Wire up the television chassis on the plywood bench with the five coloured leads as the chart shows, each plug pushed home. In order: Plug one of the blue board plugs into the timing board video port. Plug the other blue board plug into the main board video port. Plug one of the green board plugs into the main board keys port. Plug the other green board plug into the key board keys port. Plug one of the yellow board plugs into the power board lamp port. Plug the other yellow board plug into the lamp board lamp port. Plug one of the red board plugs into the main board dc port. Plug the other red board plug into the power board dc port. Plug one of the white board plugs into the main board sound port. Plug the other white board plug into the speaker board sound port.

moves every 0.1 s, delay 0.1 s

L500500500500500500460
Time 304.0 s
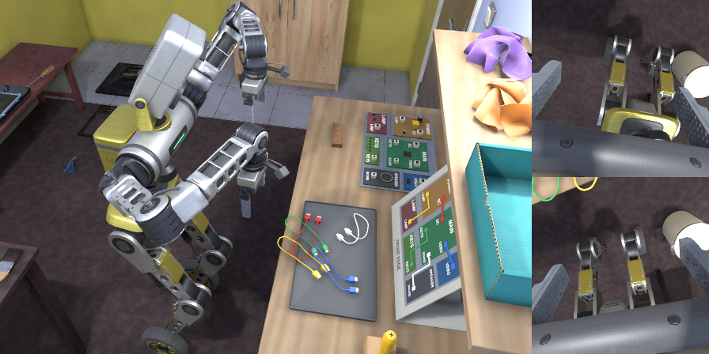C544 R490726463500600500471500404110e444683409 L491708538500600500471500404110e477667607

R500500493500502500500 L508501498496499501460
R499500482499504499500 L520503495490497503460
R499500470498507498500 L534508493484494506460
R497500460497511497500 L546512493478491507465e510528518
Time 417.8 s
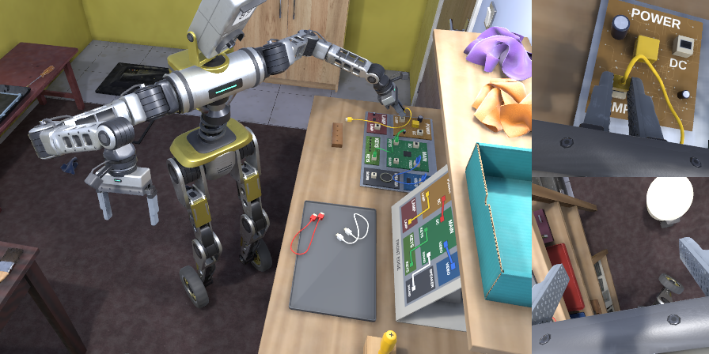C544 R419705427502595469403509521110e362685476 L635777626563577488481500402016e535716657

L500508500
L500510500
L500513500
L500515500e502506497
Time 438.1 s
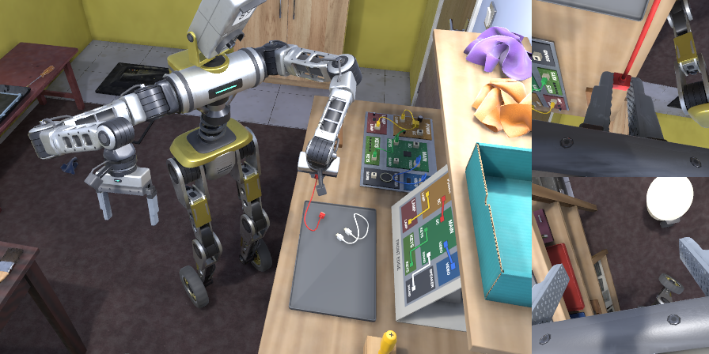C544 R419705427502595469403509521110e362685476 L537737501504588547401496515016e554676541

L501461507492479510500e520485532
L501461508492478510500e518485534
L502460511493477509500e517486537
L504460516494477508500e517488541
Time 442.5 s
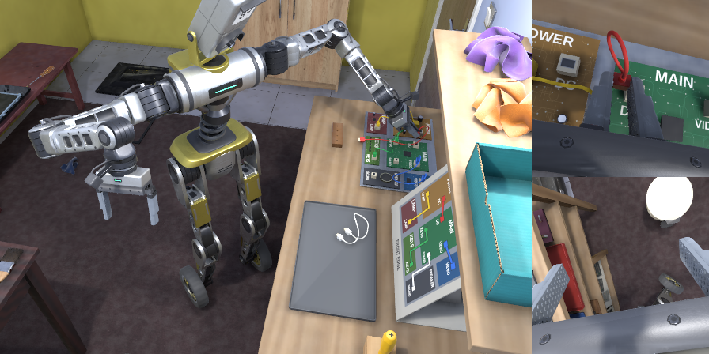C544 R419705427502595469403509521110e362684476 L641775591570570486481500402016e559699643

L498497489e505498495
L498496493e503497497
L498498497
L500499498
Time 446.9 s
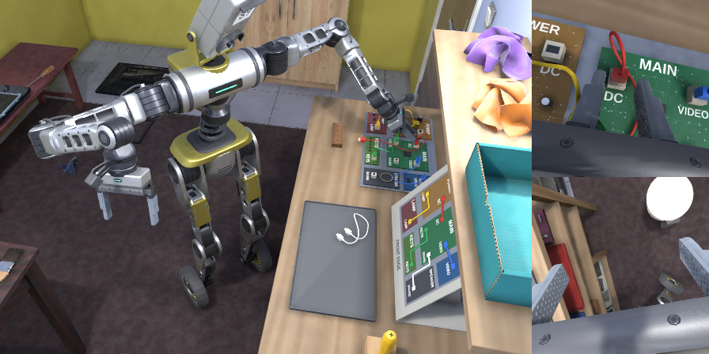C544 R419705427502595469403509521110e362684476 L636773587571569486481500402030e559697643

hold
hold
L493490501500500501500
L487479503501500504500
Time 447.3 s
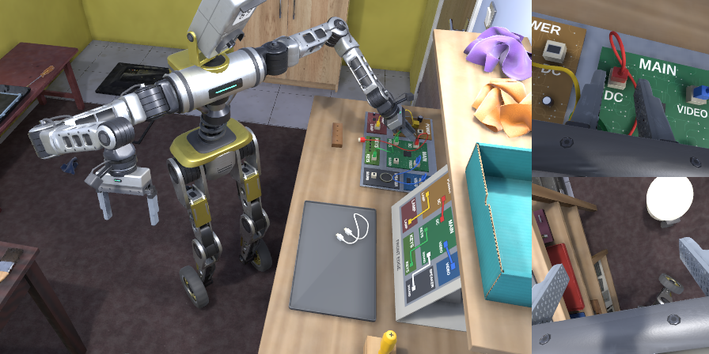C544 R419705427502595469403509521110e362684476 L635772588571570487481500402030e559697643

L481473505504499511500
L476471505506499517500
L473475505506498521500
L472482505506498523500
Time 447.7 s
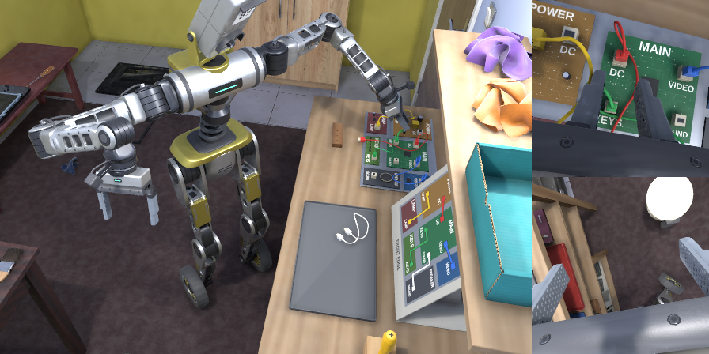C544 R419705427502595469403509521110e362684476 L626760589557582492482502402030e554695649

L473489505506498524500
L476495505505498524500
L479499505504498524500
L481501505504498524500
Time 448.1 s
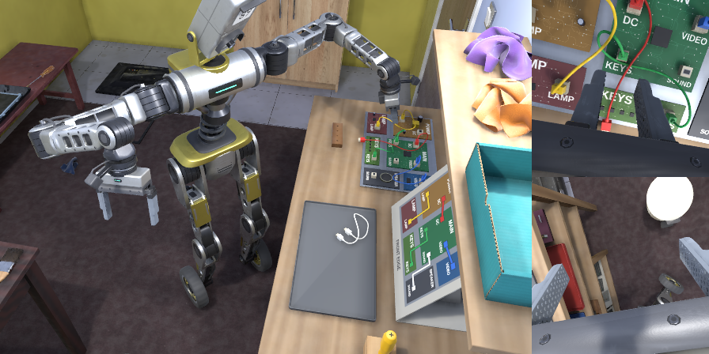C544 R419705427502595469403509521110e362684476 L615756592525597500484504401030e555694648

L483503505503498524500
L484504505503499524500
L484505505503499524500
L484506505503499524500
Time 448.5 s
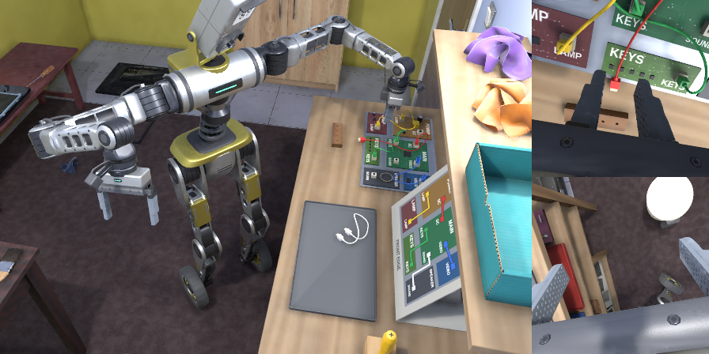C544 R419705427502595469403509521110e362684476 L607757594489599504485502401030e561694642

L485508505503499524500
L485511505502499523500
L487515504502499520500
L490517502503500516500
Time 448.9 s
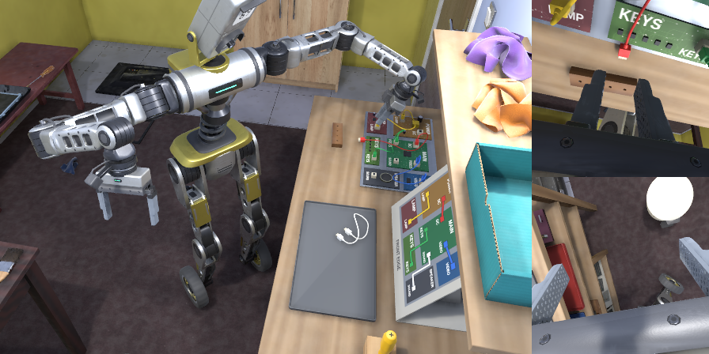C544 R419705427502595469403509521110e362684476 L601762596455589506486500401030e567695633

L494519500502500509500
L497519498
L499512499500500500500
L500504500
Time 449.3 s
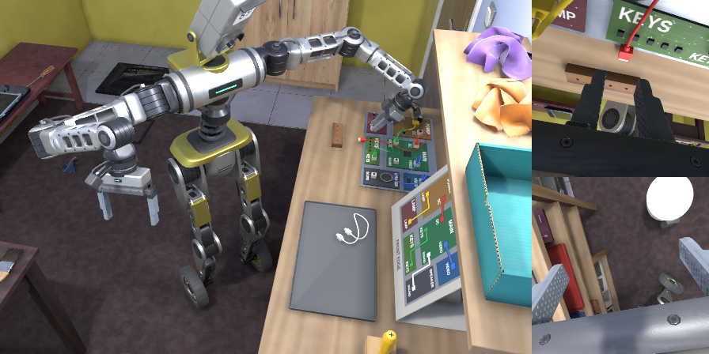C544 R419705427502595469403509521110e362684476 L598769596444583508486500401030e571698626

hold
hold
L496505499501500504500
L492511499501499508500
L491513500501498509500
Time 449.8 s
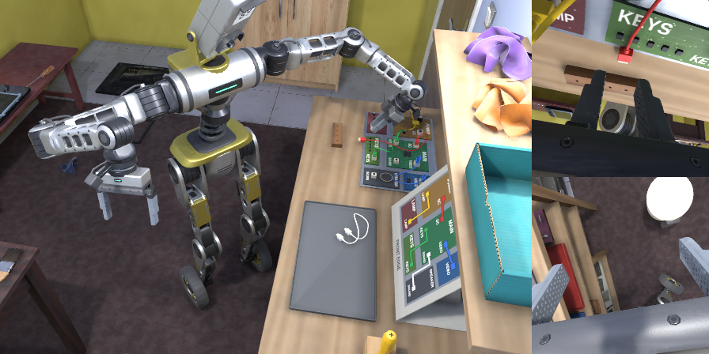C544 R419705427502595469403509521110e362684476 L598770595443581508486500401030e572698625

L491512500501499508500
L492510500501500505500
L493508500
L496505500
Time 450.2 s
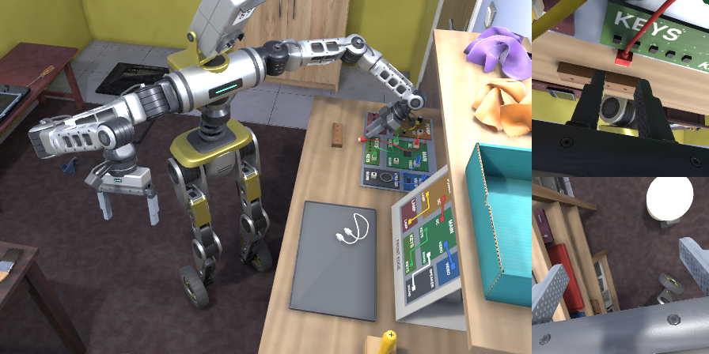C544 R419705427502595469403509521110e362684476 L594776595434574508488500401030e573701620

L499502500
hold
hold
L498506500500500500496
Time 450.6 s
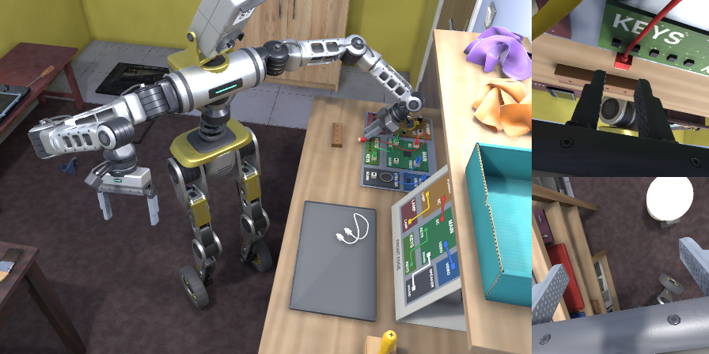C544 R419705427502595469403509521110e362684476 L593777595434574508488500401030e573702620

L496512500
L496513501
L496511501
L497508501
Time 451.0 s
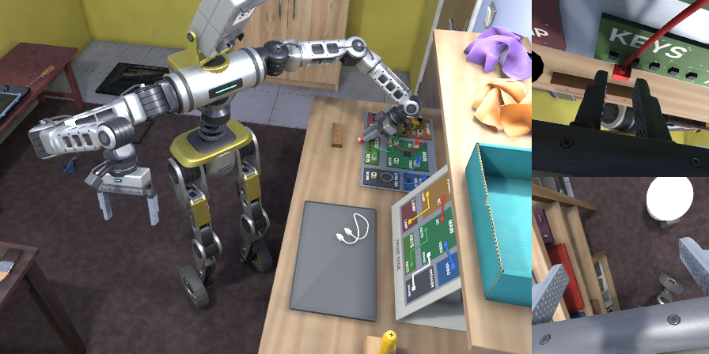C544 R419705427502595469403509521110e362684476 L591782595433574508488500401026e573703619

L498505500
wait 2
L500500500
hold
L500500500500500500474
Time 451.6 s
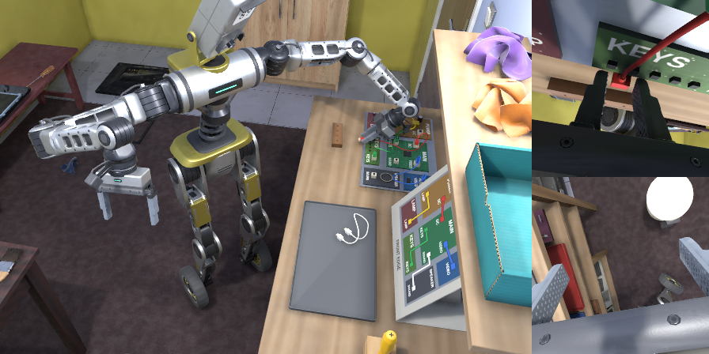C544 R419705427502595469403509521110e362684476 L591784595434574508488500401026e573703619

hold
hold
hold
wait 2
L500486500
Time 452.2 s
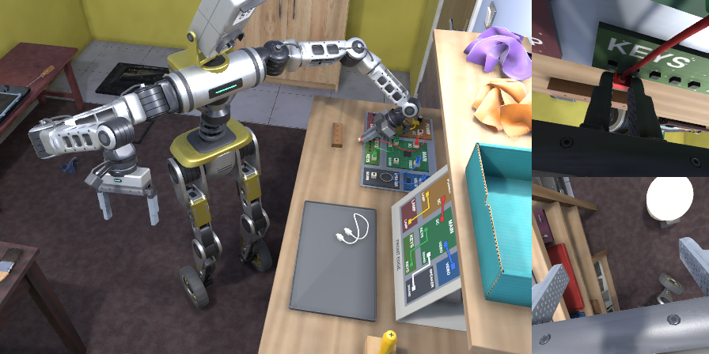C544 R419705427502595469403509521110e362684476 L591784595433574508488500401016e573703619

L502471500499500498500
L508460502498499490500
L514456503496498483500
L521458504495498478500
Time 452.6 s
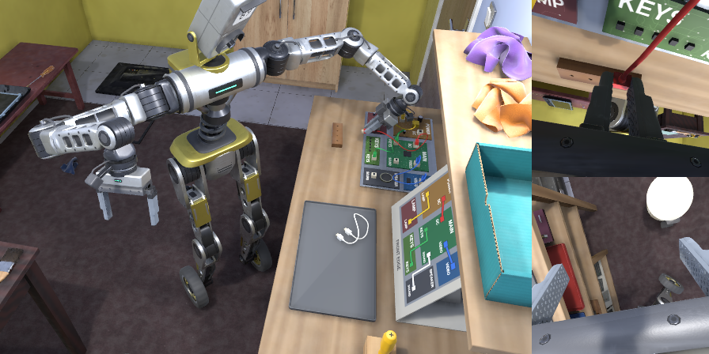C544 R419705427502595469403509521110e362684476 L593770596442581506489499401016e571698627

L526464504494497476500
L530472505494496476500e483496525
L533480506495496475500e484499521
L535488508496497475500e486501518
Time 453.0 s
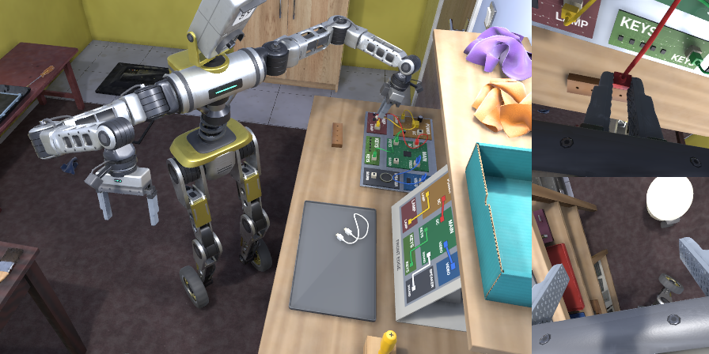C544 R419705427502595469403509521110e362685476 L605756598474597497493495400016e562694640

L536494509497497475500
L536500510497496475500
L537504510497496474500
L537508510498497474500
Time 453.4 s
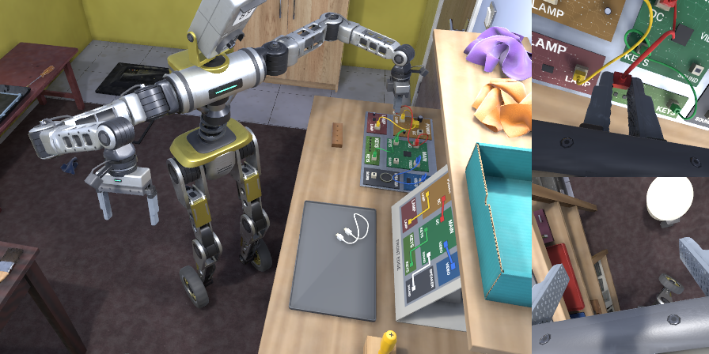C544 R419705427502595469403509521110e362685476 L621754602512599492496493400016e555694647

L537512509499498474500
L537517507500501474500
L535521505501505476500
L530521502502508480500
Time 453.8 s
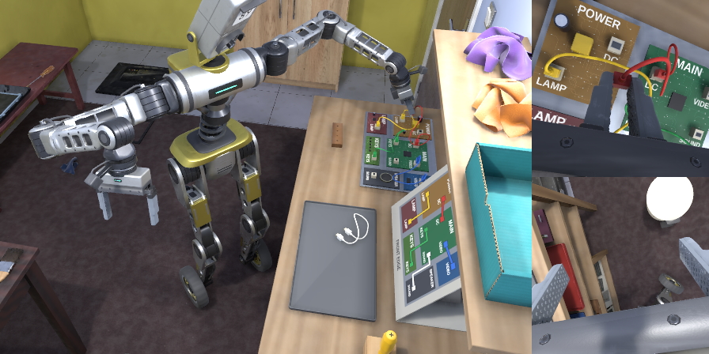C544 R419705427502595469403509521110e362685476 L637760606549587492493494400016e552693650

L523521500503509484500
L517520498502507490500
L513518498501504494500
L507511499
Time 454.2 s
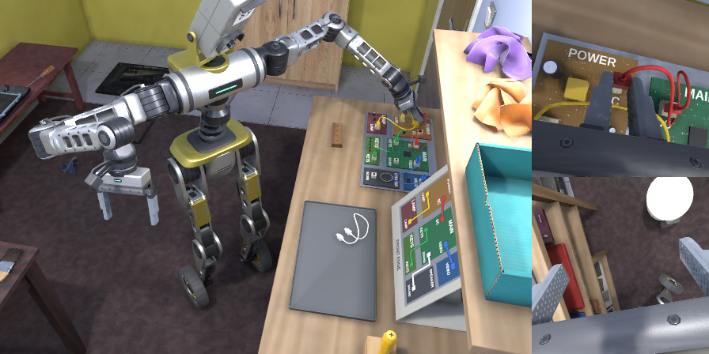C544 R419705427502595469403509521110e362685476 L647768606564575487481500402016e556694647

L502504499
hold
hold
L500506500
L500511500
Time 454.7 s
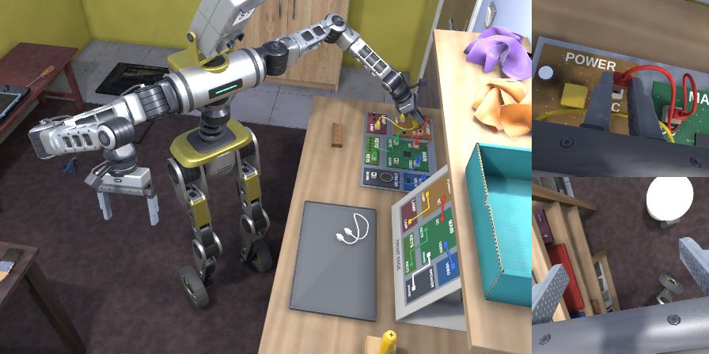C544 R419705427502595469403509521110e362685476 L648770606565575488481500402016e557694645

L500512500
L499510500
L499507501
L500504500
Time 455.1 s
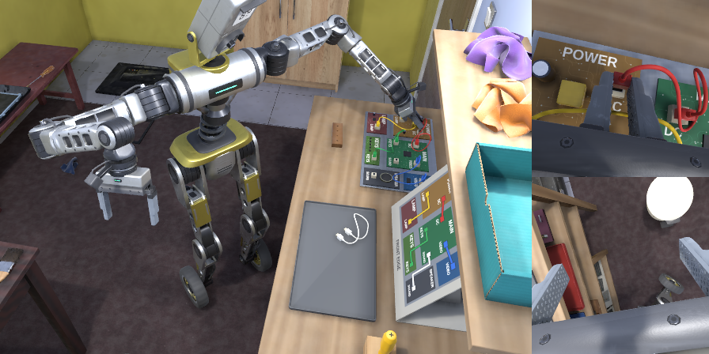C544 R419705427502595469403509521110e362685476 L648775606565575488481500402016e559695643

L500502499
L500501500
hold
hold
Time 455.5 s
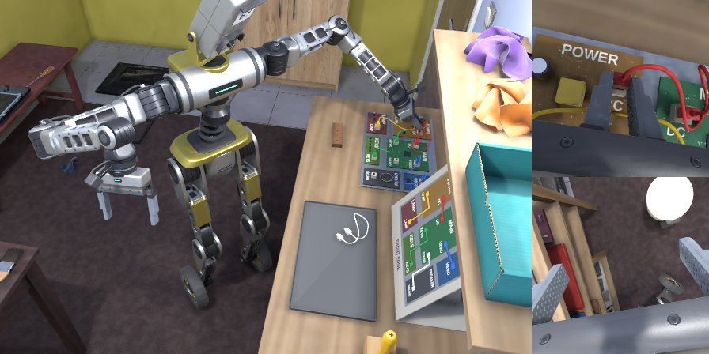C544 R419705427502595469403509521110e362685476 L648776606565575488481500402016e559695643

L500502500
L500504500
L500505500500499500500
L500506500
